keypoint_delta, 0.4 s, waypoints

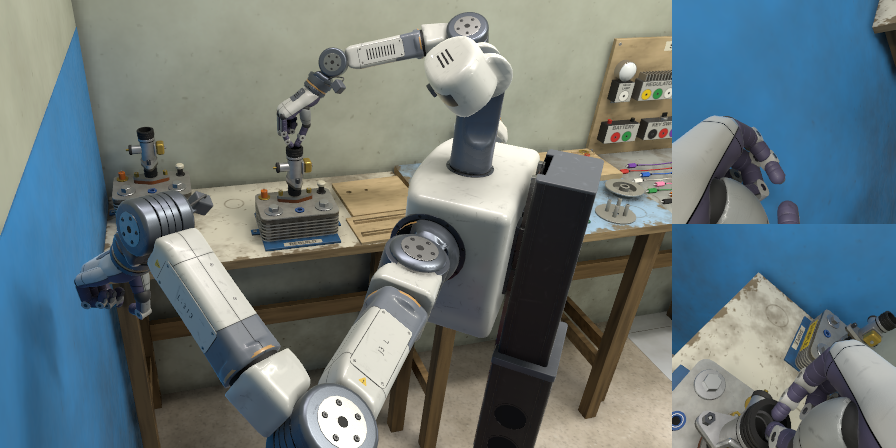R -85 637 1445, 0 100 0, -96 0 -30, 0, tips 15 39 123, 17 55 124, 6 44 73, -9 40 65, -21 39 58. L -287 587 705, 0 100 0, 87 0 -50, 7, tips 18 -31 107, 18 -63 108, 6 -43 74, -10 -40 66, -21 -39 60. Base. Camera 879, 2 52 86, 100 -3 0

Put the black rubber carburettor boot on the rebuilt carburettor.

R501474499499500500499500500t500497502i499502502m500500501r499500501l501500501 L501499499504501499496501503t501500500i500501500m500500500r499500500l500500500 B500500500
